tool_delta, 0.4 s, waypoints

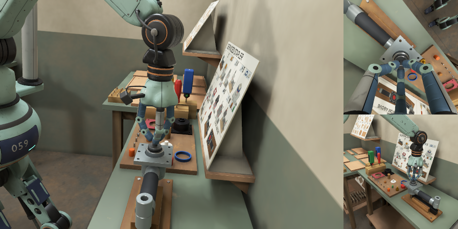R -17 294 585, -1 100 0, -19 0 98, 8, tips 0 -11 146, 11 6 146, -10 6 146. Base. Camera 466, 3 37 93, 100 -8 0

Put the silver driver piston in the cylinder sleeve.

R500500509500500500492t500508496i491494495m510493494 B500500500
